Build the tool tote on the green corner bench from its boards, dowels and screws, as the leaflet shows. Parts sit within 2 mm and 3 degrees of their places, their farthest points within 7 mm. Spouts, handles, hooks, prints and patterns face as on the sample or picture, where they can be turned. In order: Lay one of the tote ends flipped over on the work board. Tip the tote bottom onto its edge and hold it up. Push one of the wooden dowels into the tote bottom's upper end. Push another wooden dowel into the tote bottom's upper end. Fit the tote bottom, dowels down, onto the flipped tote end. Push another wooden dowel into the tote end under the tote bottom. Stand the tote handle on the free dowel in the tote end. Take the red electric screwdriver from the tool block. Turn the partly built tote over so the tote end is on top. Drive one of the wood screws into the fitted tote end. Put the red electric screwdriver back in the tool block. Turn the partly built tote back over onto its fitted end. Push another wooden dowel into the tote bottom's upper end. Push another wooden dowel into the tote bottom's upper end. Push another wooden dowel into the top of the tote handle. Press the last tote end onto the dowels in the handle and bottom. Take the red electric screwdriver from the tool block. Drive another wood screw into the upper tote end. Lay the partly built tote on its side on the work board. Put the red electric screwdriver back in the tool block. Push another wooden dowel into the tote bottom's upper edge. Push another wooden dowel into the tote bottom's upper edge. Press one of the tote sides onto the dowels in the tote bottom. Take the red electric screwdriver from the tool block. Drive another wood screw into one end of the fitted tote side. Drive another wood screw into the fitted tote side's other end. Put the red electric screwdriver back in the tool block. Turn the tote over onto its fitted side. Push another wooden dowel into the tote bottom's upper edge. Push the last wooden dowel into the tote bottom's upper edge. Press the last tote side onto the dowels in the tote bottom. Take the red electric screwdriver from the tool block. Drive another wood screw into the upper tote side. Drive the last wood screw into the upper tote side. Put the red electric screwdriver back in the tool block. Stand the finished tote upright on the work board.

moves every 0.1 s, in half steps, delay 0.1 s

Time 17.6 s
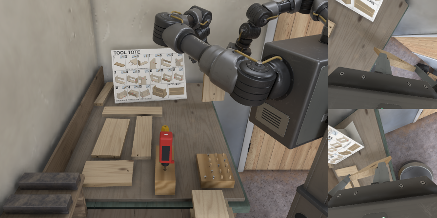C531 R590624557474594523596528497000e663539551 L555624551517593531590472534000e508557482

R547484418494480501500 L563484396495482497500e494456481
R549484415494478499500 L565484395495482497500e506454488
R549484417494480499500 L565482397495482497500e515448493
R547484418494480499500 L565484399495482497500e526444498
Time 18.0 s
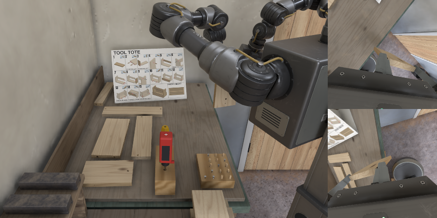C531 R600622541472595516596527510000e672535550 L566622531514594530584473547000e506549478

R544486420496480501500 L562486402495482497500e533446503
R538486430496482501500 L554488414495484497500
R527490447496486501500 L543490435497488497500
R515494466496492501500 L526492461497492497500
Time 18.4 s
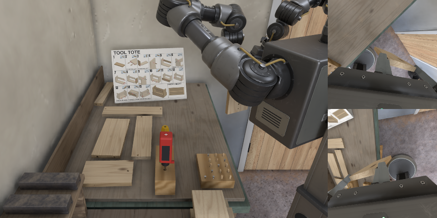C531 R609619527471595511594526521000e677531549 L577619512511595529578474557000e512539478

R504496483 L513496485
hold
hold
hold
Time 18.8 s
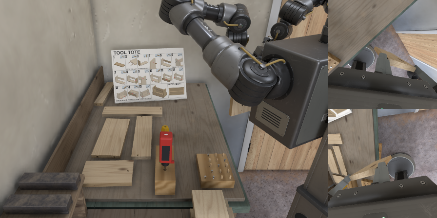C531 R610619524471595509594526522000e678530548 L579619509511595528576474560000e514536479

hold
hold
B507500494
L504498501 B520500484
B534499473
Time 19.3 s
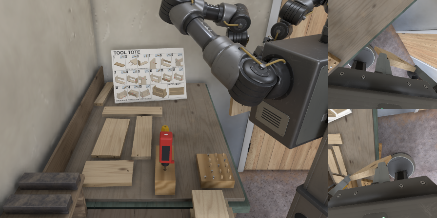C531 R611618524471595510594526522000e679530549 L579619509511595528576474559000e514537480

R496504509 B545498463
L505504513 B554498457
B558498455
B560497452
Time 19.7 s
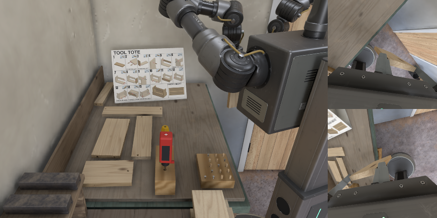C531 R614619543472595512596526512000e684530560 L581619532514595527582474551000e514537509

B559497453
B553498460
B543498467
B532499474
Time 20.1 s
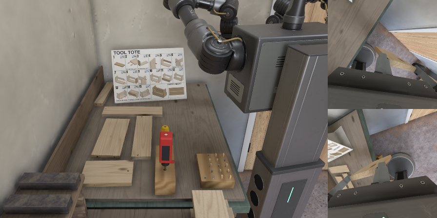C531 R622619569474595516596526499000e694530575 L588619562517595524588474539000e518537548

B520499486
R493494487 L504492489
B500499506
B499499516
